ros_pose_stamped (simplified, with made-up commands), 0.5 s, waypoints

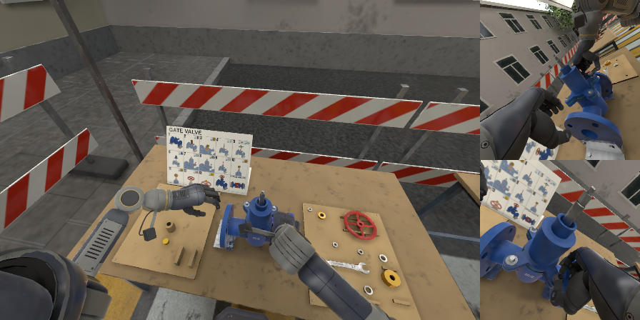R 378 -52 905, 1 7 -100, 99 -14 0, 5, tips 18 32 106, 18 60 108, 7 45 63, -10 43 56, -22 42 50. L 411 167 943, 22 -40 -89, -44 78 -46, 40, tips 15 -19 124, 21 -74 125, 4 -74 125, -12 -75 122, -28 -77 109. Base. Camera 113 14 1490, 70 12 -70, 17 -99 0
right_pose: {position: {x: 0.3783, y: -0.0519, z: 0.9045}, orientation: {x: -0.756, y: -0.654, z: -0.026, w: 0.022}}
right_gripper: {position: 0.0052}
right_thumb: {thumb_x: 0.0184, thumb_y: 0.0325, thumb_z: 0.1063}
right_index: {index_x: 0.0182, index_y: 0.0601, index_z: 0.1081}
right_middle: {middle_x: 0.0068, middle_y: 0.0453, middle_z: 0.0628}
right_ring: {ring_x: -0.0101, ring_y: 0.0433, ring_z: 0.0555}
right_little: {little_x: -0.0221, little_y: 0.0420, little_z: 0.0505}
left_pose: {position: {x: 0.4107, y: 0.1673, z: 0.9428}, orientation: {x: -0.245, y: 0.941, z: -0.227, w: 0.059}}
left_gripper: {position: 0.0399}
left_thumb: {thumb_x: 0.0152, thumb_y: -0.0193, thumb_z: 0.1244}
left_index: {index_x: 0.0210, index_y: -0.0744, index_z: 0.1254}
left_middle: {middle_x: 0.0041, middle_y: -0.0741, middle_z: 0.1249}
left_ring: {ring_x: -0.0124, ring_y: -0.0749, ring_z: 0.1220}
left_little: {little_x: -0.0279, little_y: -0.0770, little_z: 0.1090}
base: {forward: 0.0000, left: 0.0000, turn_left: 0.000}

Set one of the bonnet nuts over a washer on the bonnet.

right_pose: {position: {x: 0.3784, y: -0.0518, z: 0.9023}, orientation: {x: -0.756, y: -0.654, z: -0.026, w: 0.022}}
right_gripper: {position: 0.0081}
right_thumb: {thumb_x: 0.0185, thumb_y: 0.0297, thumb_z: 0.1066}
right_index: {index_x: 0.0180, index_y: 0.0620, index_z: 0.1081}
right_middle: {middle_x: 0.0068, middle_y: 0.0446, middle_z: 0.0624}
right_ring: {ring_x: -0.0102, ring_y: 0.0436, ring_z: 0.0554}
right_little: {little_x: -0.0217, little_y: 0.0420, little_z: 0.0504}
left_pose: {position: {x: 0.4106, y: 0.1673, z: 0.9429}, orientation: {x: -0.245, y: 0.941, z: -0.226, w: 0.059}}
left_gripper: {position: 0.0400}
left_thumb: {thumb_x: 0.0154, thumb_y: -0.0196, thumb_z: 0.1238}
left_index: {index_x: 0.0210, index_y: -0.0743, index_z: 0.1252}
left_middle: {middle_x: 0.0041, middle_y: -0.0739, middle_z: 0.1247}
left_ring: {ring_x: -0.0124, ring_y: -0.0748, ring_z: 0.1220}
left_little: {little_x: -0.0279, little_y: -0.0768, little_z: 0.1090}
base: {forward: -0.0002, left: -0.0001, turn_left: 0.000}
